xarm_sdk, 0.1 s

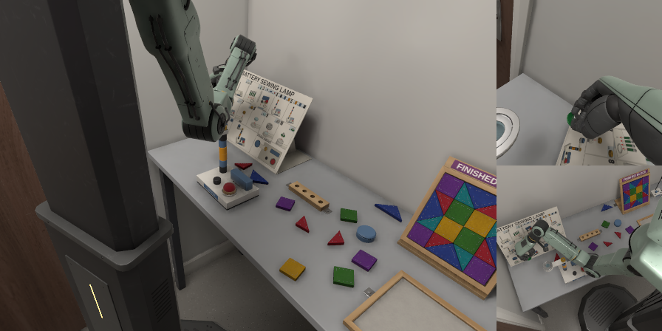R 582 251 201, 0 1 -100, 37 93 1, 5, tips 20 43 148, 31 69 150, 8 64 149, -13 51 67. Base. Camera -378 -480 704, 71 44 -54, 54 -84 2
arm.set_servo_cartesian([581.6, 250.5, 201.2, 179.6, 0.1, 158.1])
arm.set_gripper_position(37)
arm.move_thumb(20.0, 42.6, 148.0)
arm.move_index(30.7, 69.1, 150.0)
arm.move_middle(7.6, 64.4, 149.3)
arm.move_ring(-13.4, 51.4, 67.3)
base.move(0.0, 0.0, 0.0)

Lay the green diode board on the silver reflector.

arm.set_servo_cartesian([562.9, 228.2, 250.1, 180.1, 0.0, 150.6])
arm.set_gripper_position(0)
arm.move_thumb(21.7, 53.0, 145.0)
arm.move_index(29.1, 61.2, 147.1)
arm.move_middle(7.4, 61.5, 148.0)
arm.move_ring(-13.4, 51.2, 67.0)
base.move(-0.1, 0.0, 0.0)
